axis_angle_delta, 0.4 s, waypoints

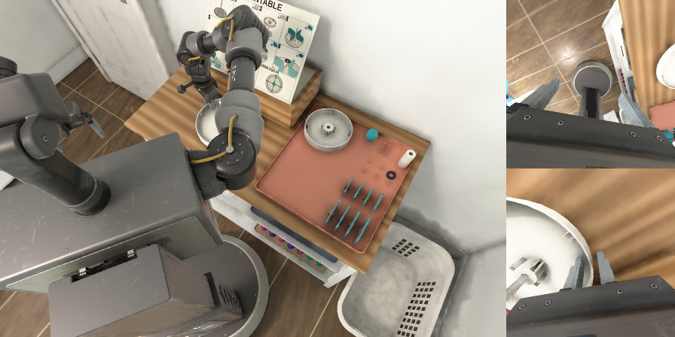R 567 -286 52, 0 -2 -100, 96 28 -1, 25. L 371 110 312, 0 0 -100, 0 -100 0, 110. Base. Camera -242 -226 1003, 44 -11 -89, -35 -93 -6

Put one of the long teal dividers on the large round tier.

right position: 0.0 0.0 0.9; rotation: -0.83 0.55 -0.07 0.2; gripper: 2.6
left position: 0.0 0.0 0.0
base: 0.0 0.0 0.0
